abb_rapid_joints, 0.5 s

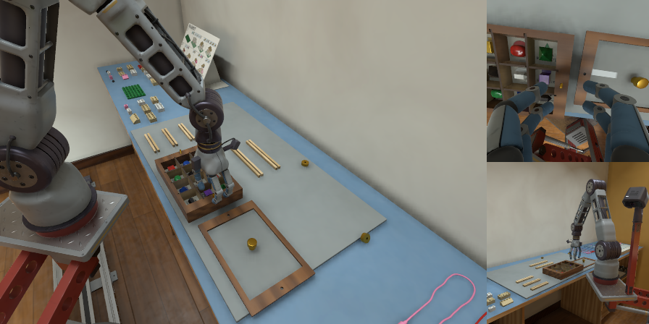R joints 72 19 129 1 33 56, 434 -386 865, 0 1 -100, -62 -78 -1, 54, tips 18 -39 147, 18 32 147, -18 32 147, -18 -32 147. Torso joints 345. Base. Camera -75 -573 1402, 76 15 -63, 19 -98 0
MoveAbsJ [71.7,19.0,128.8,0.9,32.8,56.1], vmax, fine, tool0;
g_MoveTo 54.3;
Set_thumb [18.2,-38.8,147.1];
Set_index [18.4,31.5,146.8];
Set_middle [-18.4,32.0,146.9];
Set_ring [-18.4,-32.0,147.0];
Set_torso [344.9];
Set_base [0.0,0.0,0.0];

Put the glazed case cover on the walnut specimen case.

MoveAbsJ [82.9,25.9,120.5,-0.3,33.7,52.2], vmax, fine, tool0;
g_MoveTo 37.9;
Set_thumb [18.2,-29.0,146.6];
Set_index [18.4,26.4,146.3];
Set_middle [-18.4,26.4,146.4];
Set_ring [-18.4,-26.6,146.5];
